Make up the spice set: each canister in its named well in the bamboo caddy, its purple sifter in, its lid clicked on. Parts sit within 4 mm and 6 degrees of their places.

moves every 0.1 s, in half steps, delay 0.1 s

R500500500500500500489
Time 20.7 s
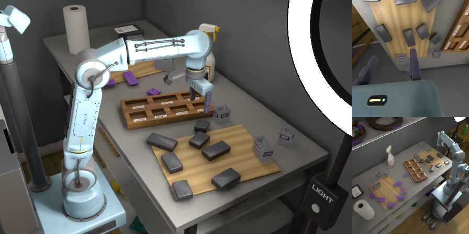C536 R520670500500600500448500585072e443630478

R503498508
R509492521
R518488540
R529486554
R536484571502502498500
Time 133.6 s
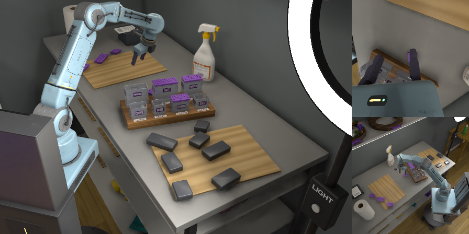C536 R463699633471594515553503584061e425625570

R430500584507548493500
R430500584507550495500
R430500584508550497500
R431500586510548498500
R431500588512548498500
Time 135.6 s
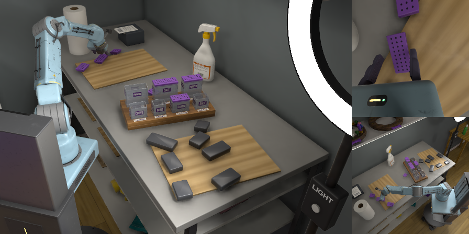C536 R411725696515582556597499476061e372654599

hold
hold
hold
R500510500498500502500
R502520500
R502524500
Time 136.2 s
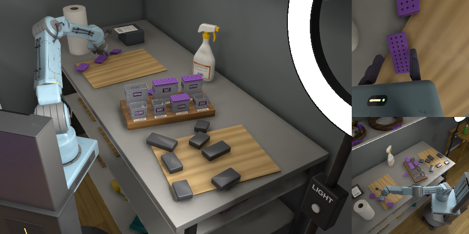C536 R411726696514582556597500476061e372654599

R498522500
R494516501
R492510501500500500460
R492504501500500500460
R494502501500500500460
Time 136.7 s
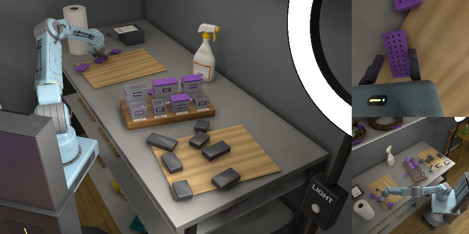C536 R410731696514582556597500476060e372656600

R498500500500500500460
R500500500500500500490
R500500500500500500490
R500500500500500500490
hold
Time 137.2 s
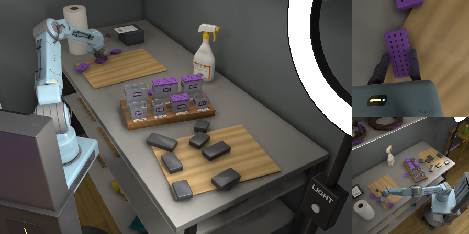C536 R409731696514582556597500476045e371656600

hold
R500484500
R500466500
R501444496498496498500
R504428489496492499500
R512416476491484497500
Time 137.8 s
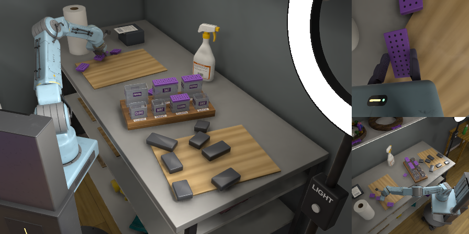C536 R409725696514582555597499477045e371653599

R520412460485474496500
R527418441481462495500
R533430426479450495500
R537448415477444497500
R542462408478442499500
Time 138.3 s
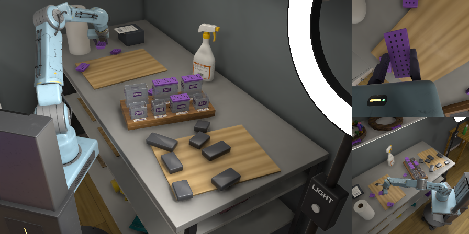C536 R415703683502589547600494507045e380636588

R543472402480442501500
R543480402482442503500
R545490400485440504500
R547496399487438506500
R545498398487438510500
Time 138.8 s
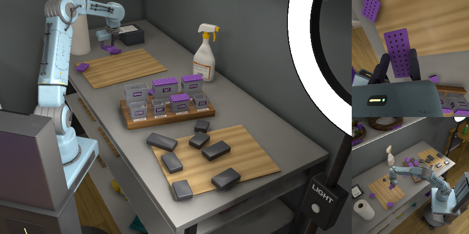C536 R427696657482595526581499559045e397623576

R545500398490440514500
R547500397492440515500
R545500400495440517500
R545500398497438521500
R547502397499440522500
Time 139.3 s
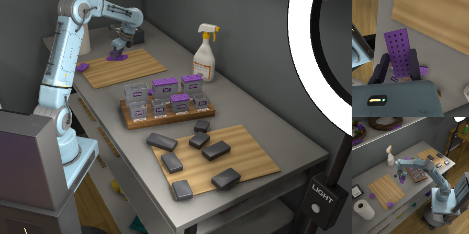C536 R439695629462593503535511593045e413619567

R549502397502444524500
R547504399502448526500
R547508399502454524500
R545512402503464520500
R538514417502476514500
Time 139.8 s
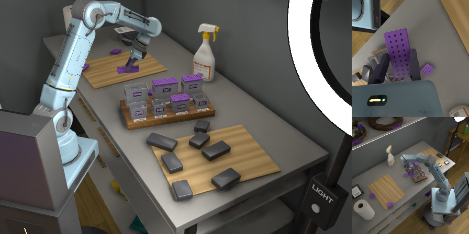C536 R452696602447583481483511598045e427619559

R530516436501486508500
R520518458
R512516474500498502500
R506512489
R504508497
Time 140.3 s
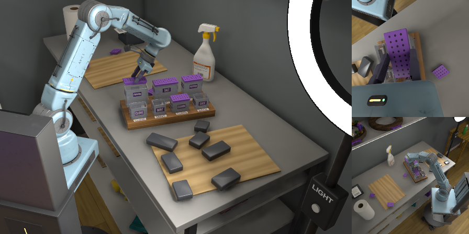C536 R459700586444579476471508595045e433619554

hold
hold
hold
R500506500500498500500
R500514500
R500514500
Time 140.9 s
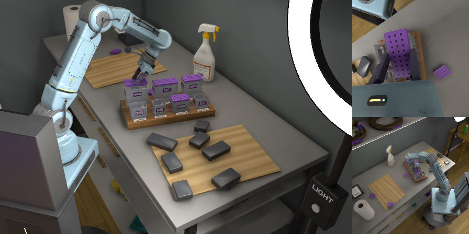C536 R459701585444579476470508595045e433620555

R500510500
R503506504
R505504507
R503504506506500499500
R500504502512500498500
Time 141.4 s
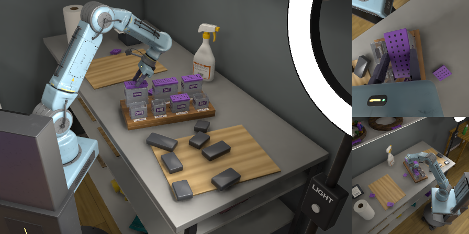C536 R460704586444579476470508595045e434621556

R500502498514500498500
R499504496512500498500
R499510496
R500514498
R500516500
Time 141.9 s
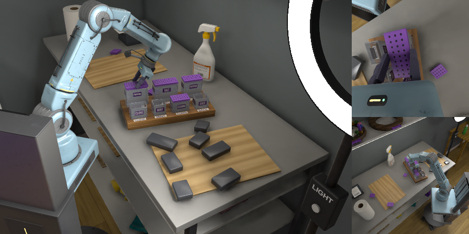C536 R460705586445582483470500595045e433619554

R500518500
R500516500
R500516500
hold
hold
R498508500500500500513
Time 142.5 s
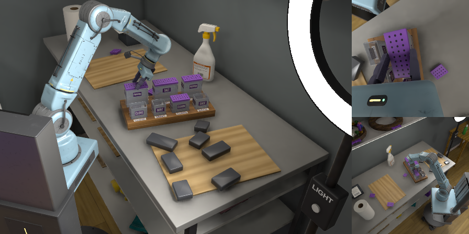C536 R460706586445582483470500595045e434620554

R498500502
R499494506
R497488507
R499482506
R503470506
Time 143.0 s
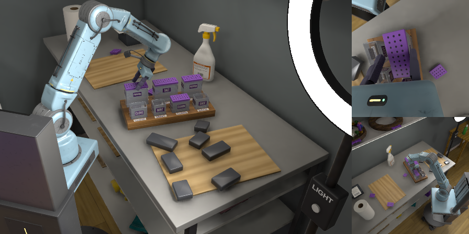C536 R459705587445582483470500595058e433619554

R515462520499504496500
R531462540497512494503
R546474562496528488500
R557490580495544481500
R562506585497552478500
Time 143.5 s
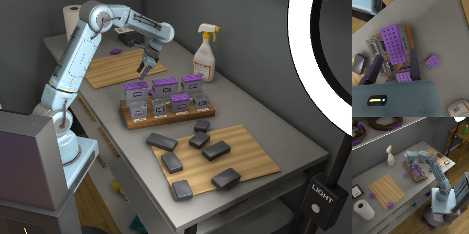C536 R466696595448585487480503598061e434621556

R562524585499556480500
R556550572499558482500
R546574562499558484500
R533588543502558488500
R523596529504556489500
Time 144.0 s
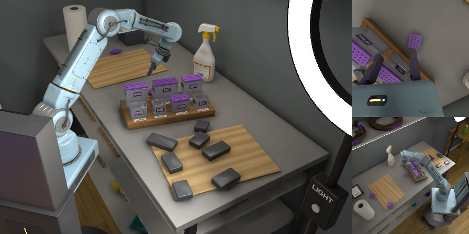C536 R481705616463592508532505595061e438631568

R513588516505542491500e493522532
R506572509503526493500
R503550504502514498500
R502532498
R502518498500502500500
